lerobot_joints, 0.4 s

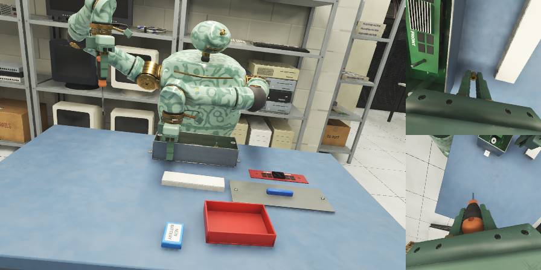R joints 162 61 -113 102 -115 144 -142, 430 -343 275, 1 0 -100, 80 60 1, 31. L joints 109 -7 -89 65 131 -113 19, 532 -87 47, -1 0 -100, 100 0 -1, 13. Torso joints 205. Base. Camera 1380 -23 463, -93 4 -36, 0 99 12
{"right_j1.pos": 161.6, "right_j2.pos": 60.7, "right_j3.pos": -113.0, "right_j4.pos": 102.0, "right_j5.pos": -115.0, "right_j6.pos": 144.0, "right_j7.pos": -141.9, "right_grip.pos": 29, "left_j1.pos": 108.6, "left_j2.pos": -6.6, "left_j3.pos": -89.2, "left_j4.pos": 65.3, "left_j5.pos": 130.8, "left_j6.pos": -112.6, "left_j7.pos": 19.0, "left_grip.pos": 12, "t1.pos": 204.8, "forward.pos": 0.0, "left.pos": 0.0, "turn_left.pos": 0.0}

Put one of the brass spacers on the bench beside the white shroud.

{"right_j1.pos": 161.6, "right_j2.pos": 60.7, "right_j3.pos": -113.0, "right_j4.pos": 102.0, "right_j5.pos": -115.0, "right_j6.pos": 144.1, "right_j7.pos": -141.9, "right_grip.pos": 0, "left_j1.pos": 104.7, "left_j2.pos": -6.3, "left_j3.pos": -90.2, "left_j4.pos": 66.1, "left_j5.pos": 125.8, "left_j6.pos": -109.4, "left_j7.pos": 17.8, "left_grip.pos": 7, "t1.pos": 204.9, "forward.pos": 0.0, "left.pos": 0.0, "turn_left.pos": 0.0}
